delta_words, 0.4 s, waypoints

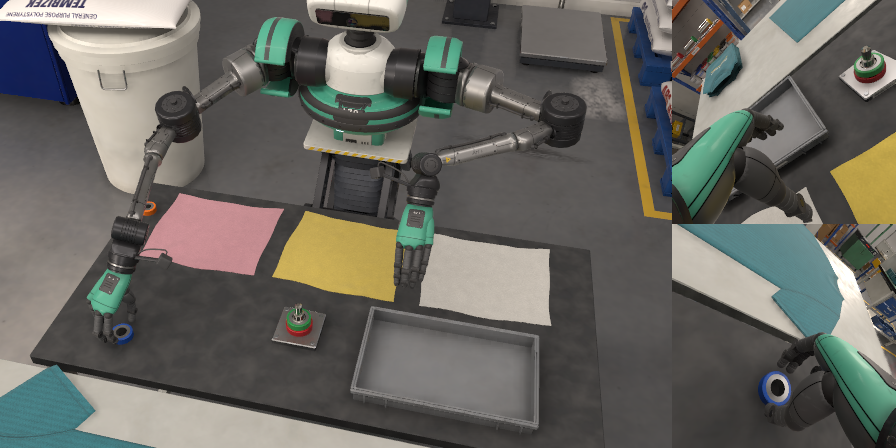R -459 1160 952, 0 100 0, -47 0 -88, 49, tips 15 15 124, 23 78 125, 6 79 125, -10 40 66, -22 39 59. L 158 1055 1051, 0 100 0, 24 0 97, 96, tips 15 12 123, 21 -106 124, 4 -106 125, -13 -107 122, -28 -104 102. Base. Camera 1193, 1 67 74, 100 -1 0

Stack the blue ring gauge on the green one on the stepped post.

R down 20 tipaway 0 close 6t500501500i500492500m500499501r500500500l500500500 L right 0 B500500500
